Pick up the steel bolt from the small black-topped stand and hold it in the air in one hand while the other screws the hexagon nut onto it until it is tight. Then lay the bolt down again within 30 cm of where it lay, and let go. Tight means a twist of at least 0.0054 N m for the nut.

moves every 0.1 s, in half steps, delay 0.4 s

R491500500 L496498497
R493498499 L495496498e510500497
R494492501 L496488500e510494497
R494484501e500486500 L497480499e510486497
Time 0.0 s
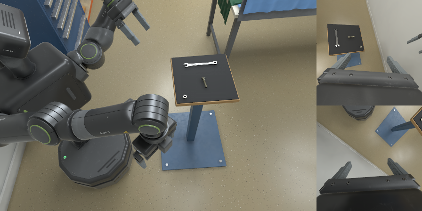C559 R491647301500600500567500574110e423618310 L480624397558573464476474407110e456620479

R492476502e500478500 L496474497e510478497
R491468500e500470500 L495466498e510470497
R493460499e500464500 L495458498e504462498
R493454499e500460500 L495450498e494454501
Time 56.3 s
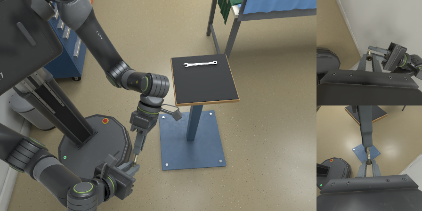C559 R471669296542572556586489450016e388652302 L474659303470569435467428439016e451660386

L497498499466580427500
L497498499466578427500
L497498499464578426500
L496498500465580426500
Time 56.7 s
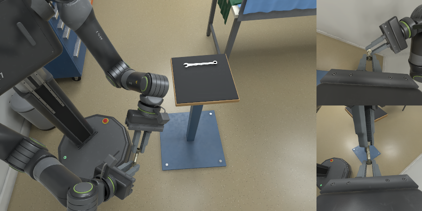C559 R471669296542571556586489450016e388652302 L474659304471570434410457495016e450660386

L496498500465580426500
L496498500466580427500
L496498500466580427500
L496498500466578427500
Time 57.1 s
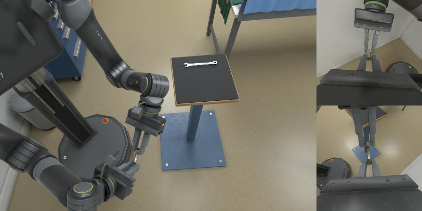C559 R471669296542571556586489450016e388652301 L474659303470569434417516554016e450660386

L496498500465580426500
L496498500468574431510
L496498502480546458509
L496498502493516488500
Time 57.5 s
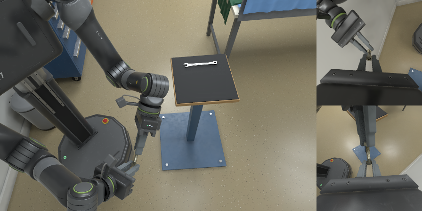C559 R471669296542571556586489450016e388652301 L474659303470570435484564575016e450660386

hold
L498500501500500500500
hold
hold
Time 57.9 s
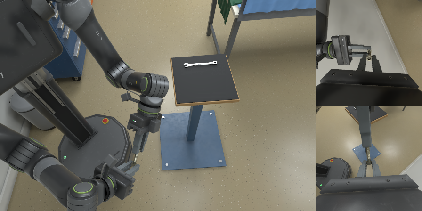C559 R471669296542571556586489450016e388652302 L474659303471569434550570552016e450660386

hold
hold
hold
L498498501514466531500
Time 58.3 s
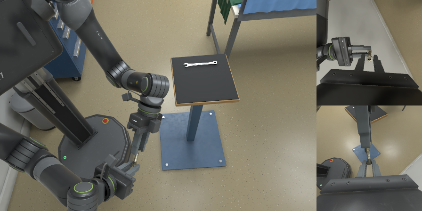C559 R471669296542571556586489450016e388652302 L474659303470569434551570551025e450660386

L498498501529432564500
L498498501535422574500
L497498499535422574500
L496498500534422573500
L496498502534422573500
L496498502535422574500
